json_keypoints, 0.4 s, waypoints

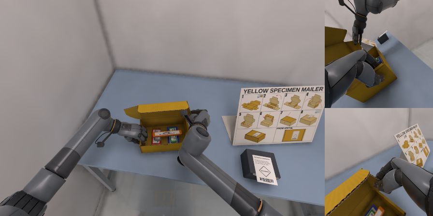R 553 -128 964, 67 35 -66, 48 -88 1, 0, tips 18 39 123, 24 53 125, 6 53 122, -13 55 119. L 483 103 840, 0 -34 -94, 0 94 -34, 4, tips 18 -34 123, 24 -55 124, 6 -55 124, -13 -56 120. Base. Head 0 50. Camera 126 0 1519, 64 0 -77, 0 -100 0
{"right": {"points": [473.1, -170.2, 1042.6, 548.3, -118.9, 963.7, 557.8, -136.5, 963.9], "thumb": [18.3, 39.2, 122.8], "index": [24.0, 53.4, 125.0], "middle": [5.6, 53.2, 122.5], "ring": [-13.3, 54.8, 119.3]}, "left": {"points": [483.1, 143.3, 953.2, 483.1, 114.1, 836.1, 483.1, 91.4, 844.3], "thumb": [17.5, -34.5, 122.7], "index": [24.3, -55.5, 124.2], "middle": [5.6, -54.7, 123.6], "ring": [-13.4, -56.5, 119.6]}, "base": [0.0, 0.0, 0.000], "head": [0.001, 0.872]}

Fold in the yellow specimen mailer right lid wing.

{"right": {"points": [474.2, -167.4, 1042.0, 548.4, -114.7, 963.1, 558.3, -132.7, 963.1], "thumb": [21.4, 63.1, 111.8], "index": [22.9, 35.2, 116.7], "middle": [5.6, 49.7, 121.6], "ring": [-13.6, 53.9, 118.6]}, "left": {"points": [483.3, 141.7, 951.0, 483.1, 109.9, 834.8, 483.1, 91.1, 841.7], "thumb": [20.3, -58.5, 112.6], "index": [23.3, -40.1, 117.9], "middle": [5.6, -46.9, 119.8], "ring": [-13.7, -56.6, 119.6]}, "base": [0.0, 0.0, 0.001]}
